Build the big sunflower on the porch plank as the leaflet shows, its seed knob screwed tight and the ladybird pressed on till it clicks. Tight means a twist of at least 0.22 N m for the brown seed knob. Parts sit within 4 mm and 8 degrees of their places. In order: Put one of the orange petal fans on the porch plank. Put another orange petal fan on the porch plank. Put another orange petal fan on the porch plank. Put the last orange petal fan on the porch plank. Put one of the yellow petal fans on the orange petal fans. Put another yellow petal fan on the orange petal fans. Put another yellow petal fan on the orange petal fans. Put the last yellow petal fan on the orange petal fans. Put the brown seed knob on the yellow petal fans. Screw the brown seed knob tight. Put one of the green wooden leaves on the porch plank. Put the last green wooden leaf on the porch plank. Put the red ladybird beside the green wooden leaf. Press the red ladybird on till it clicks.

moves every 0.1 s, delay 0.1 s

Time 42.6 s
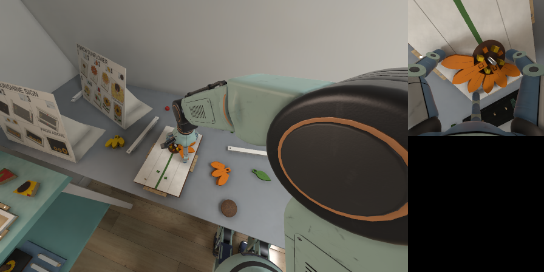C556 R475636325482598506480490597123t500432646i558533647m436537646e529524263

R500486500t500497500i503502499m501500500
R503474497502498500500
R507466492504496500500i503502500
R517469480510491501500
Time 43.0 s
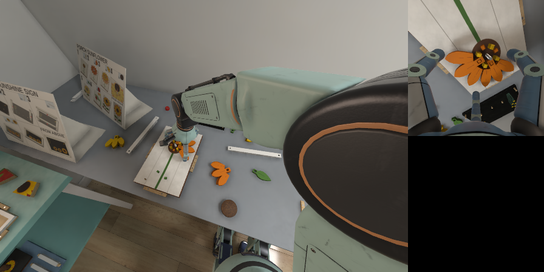C556 R476627324481598508478488597124t500430646i560534646m439535646e531522259

R528479469514485501500
R537489461512480499500
R542496457507477497500
R541502458497476497500
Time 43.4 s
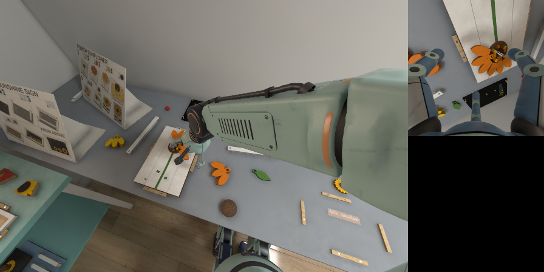C556 R489619311477595519456472585126t500429646i562535647m439536646e543511242

R539507461488475498500
R530516471485480499500
R520524481487486500500
R510523490492493500500
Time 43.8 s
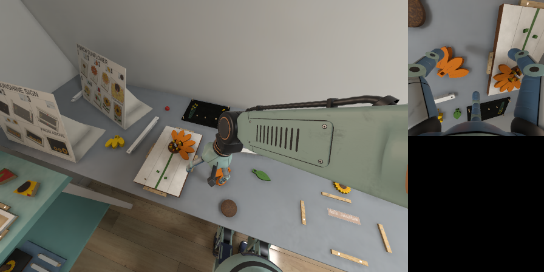C556 R503624295475597498430483570126t500429646i562535647m439536646e549509234

R504517497
R501510500499499499500
hold
hold
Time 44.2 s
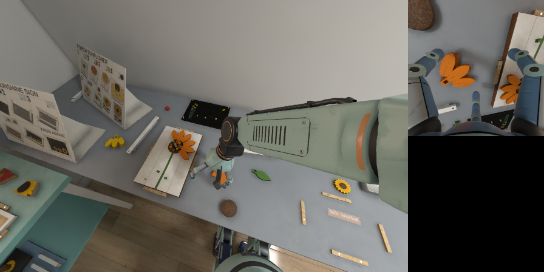C556 R505630293476597492427487567126t500429646i562535647m439536646e548510239

hold
hold
R500503499
R501506499
R501509499
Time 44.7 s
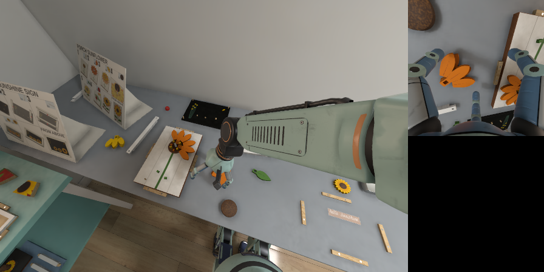C556 R505631293476597492427487567126t500429646i562535647m439536646e547511240

R501511500500499500500
R501511500
R500510500
R500507500
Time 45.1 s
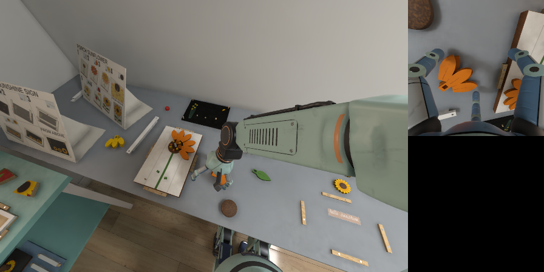C556 R506636293476597492427487567126t500429646i562535647m439536646e547512243

R500504500
R500502500
hold
hold
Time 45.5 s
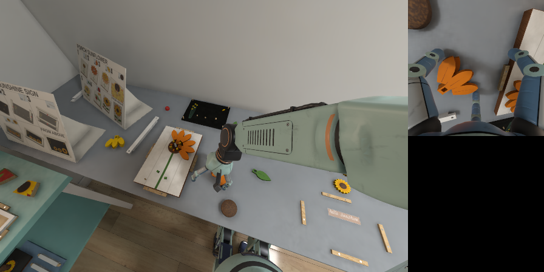C556 R506637293476597492427487567126t500429646i562535647m439536646e546512244

Rt500508500i495497500m505497500
Rt500514500i490494500m511494500
Ri490494500m511494500
Rt500497501i490494500m499500501
Rt500496501i499500500m502495501
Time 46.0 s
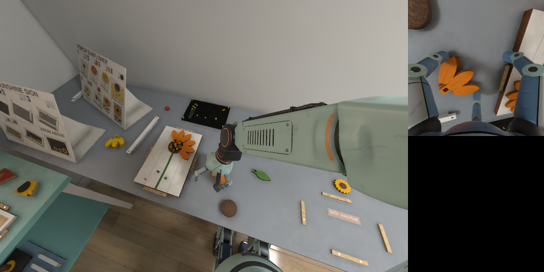C556 R506637293476597492427487567110t500437646i552530647m445535646e546512244

Rt500501501i497499501m507492501
Rm509494501
Rt500508500i495497500m509495500
Rt500509500m507494500
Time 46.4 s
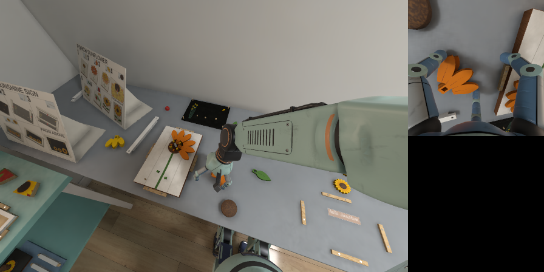C556 R506637293476597492427487567108t500434647i549528647m447533647e546512244

Rt500508500
Rt500506501i498499500m505491501
R500499500
R500494500
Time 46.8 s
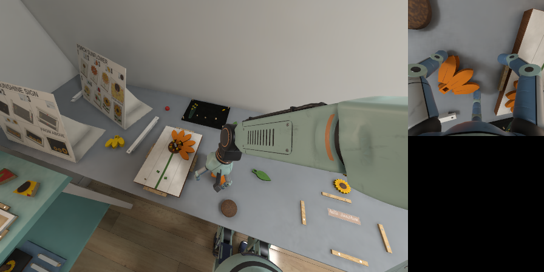C556 R506637293476597492427487567104t500435647i545526647m447533646e546512244

R500486500
R497474500502499501500
R493465501505497501500
R481467503512491500500
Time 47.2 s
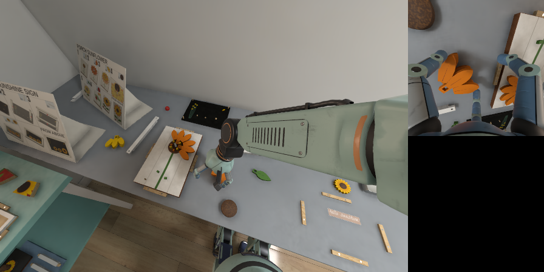C556 R505629293475597494426485566104t500435647i545526647m446533647e548511239

R469477505519485499500
R456486508522479498500
R448493511519474497500m505491500
R443498513511471496500
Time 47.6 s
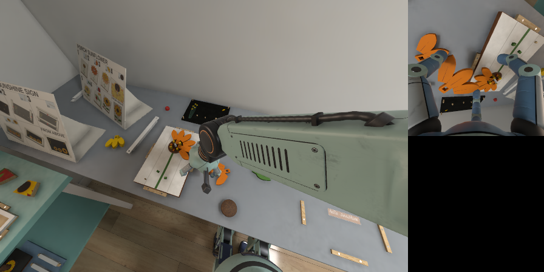C556 R490620297477596514412473539104t500435647i545526647m446533647e549508232

R443502514501470495500
R446505515489470492500
R452508514480472490500
R463515511479478492500
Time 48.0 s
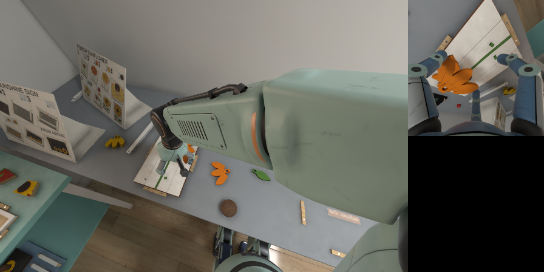C556 R467621302483599499401483498105t500434647i545526647m446532646e534514247

R474521507483485495500
R487521504490492498500
R496516502
R500509500
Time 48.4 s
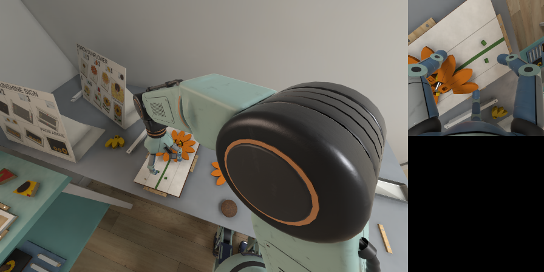C556 R458629304492597476402488482105t500434647i545526647m446532646e518528263

hold
hold
hold
hold
R501500500501500500500
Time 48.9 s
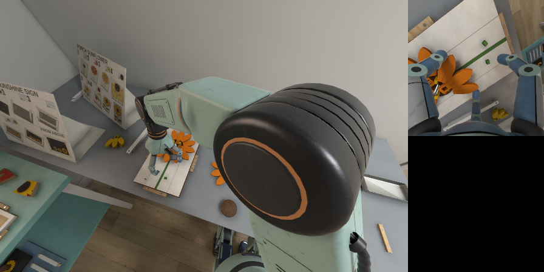C556 R458630304492597476402487482105t500434647i545526647m446532646e517529264

R502500500502499499500
R503501500
R502502501501500499500
R501503501
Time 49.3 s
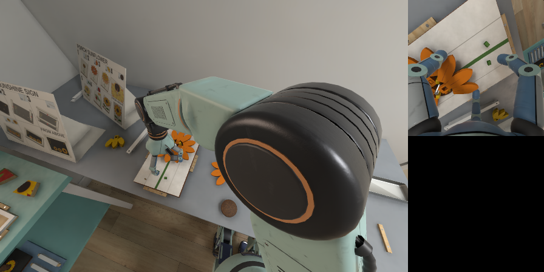C556 R459631304493597478402489481105t500434647i545526647m446532646e517529263

R500505500
R500506500
R500506500
R500506500
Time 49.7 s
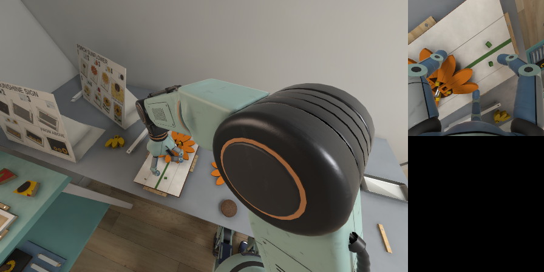C556 R459633305493597478402489481105t500434647i545526647m446532646e517529264

R500505500
R501504500
R501503500
hold
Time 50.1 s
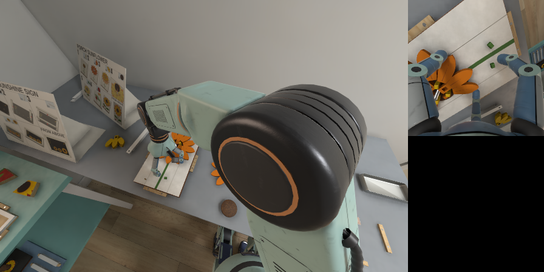C556 R459635305493597478402489481104t500434647i545526647m446532646e517530265

hold
R500500500
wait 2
R500501500
R500503500t501505500m505493501
Rt500502500m502498500
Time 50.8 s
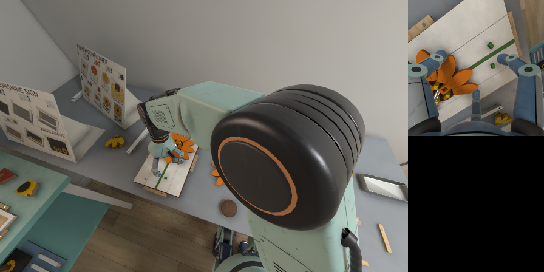C556 R459635305493597478402489481104t500434647i545526647m446532646e516530265

R501501500t500499500i501501500m499501500
Rt500497500i503502500m497501500
R501499500t500494500i505503500m496502500
R500494500t500493500i513507500m493503500
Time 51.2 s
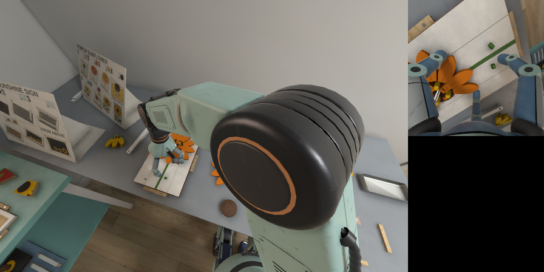C556 R459635305494597479402489481107t500433647i546527647m444534646e516530265

R501486499501499501500t500498500i510506500m495502500
R504475498503497502500t500499500i511506499m496501500
R510468497507495504500t500501500m500499500
R521475495516489508500
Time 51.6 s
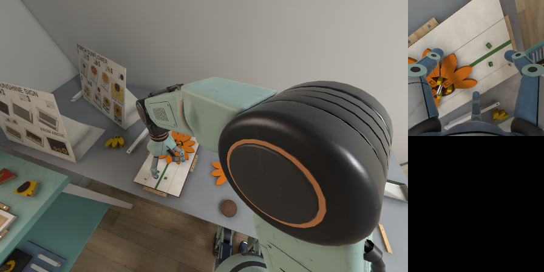C556 R460629304492598481403488479124t500428647i557533647m438536646e519527262

R533485492525482511500
R545491489527474509500
R551494488523470505500
R553496489516468500500
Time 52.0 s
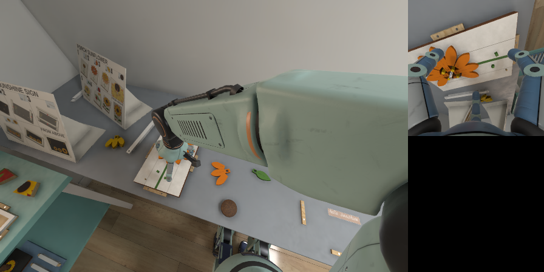C556 R472622302481598508414487451126t500429647i561535646m439535646e536513245

R552498490508469497500
R547502492500471496500
R542506494495473497500
R531514496492479499500
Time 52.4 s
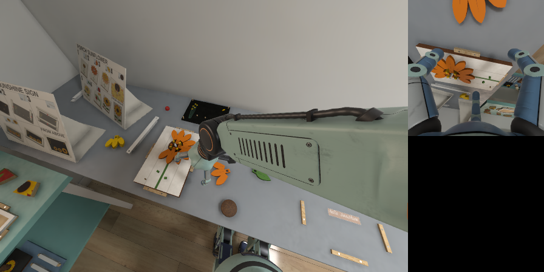C556 R494621298475596511445496416126t500429647i561535646m439535646e549508233

R521522498493485500500
R511522499496491500500
R504517499
R501509500
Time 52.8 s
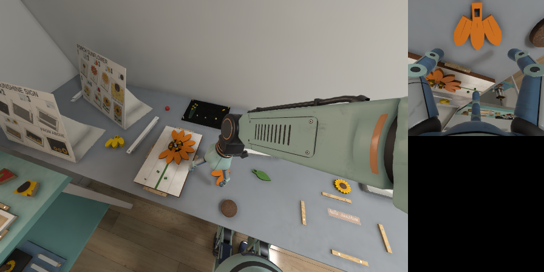C556 R504628295474596496467487406126t500429647i561535646m439535646e548510238

R500503500
hold
hold
hold
R500504500
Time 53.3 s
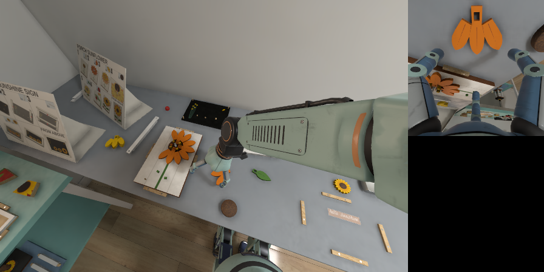C556 R505631295474597496467487406126t500429647i561535646m439535646e547511240

R501508499
R502512499499499499500
R501514500
R500514500
